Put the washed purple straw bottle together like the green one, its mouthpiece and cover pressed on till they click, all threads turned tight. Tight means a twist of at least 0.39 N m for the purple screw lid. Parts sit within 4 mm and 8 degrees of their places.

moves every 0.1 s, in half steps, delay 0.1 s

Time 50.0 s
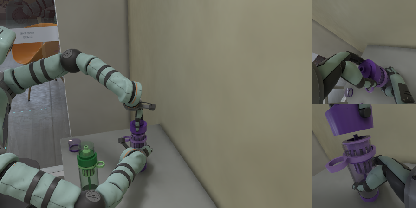C525 R480680523457555571585500552051t514509604i518571605m504574605e454648411 L482649521500600500491500400058t515495605i517424605m502424605e420591540

L496520501
L497516503
L499510503
L498506501
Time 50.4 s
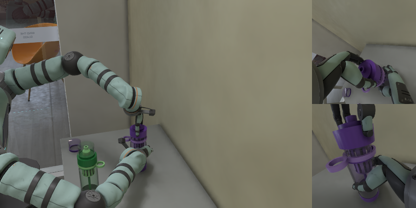C525 R480680523457555571585500552051t514509604i518571605m504574605e454648411 L482653521500600500491500400058t514495605i517424605m502424605e421593540

L498504501t502449482
L498502501
hold
hold
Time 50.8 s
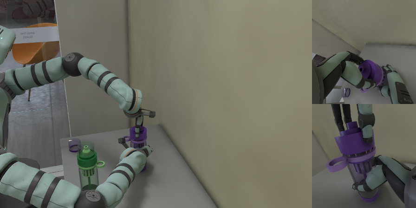C525 R480680523457555571585500552051t514509604i518571605m504574605e454648411 L482654521500600500491500400058t513495605i517424605m502424605e421593540

L498500501
L498502501
hold
Rt503549479 L498502501
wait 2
L498502501500528500500
L496502501500560500500t503451483i500535493m502519497
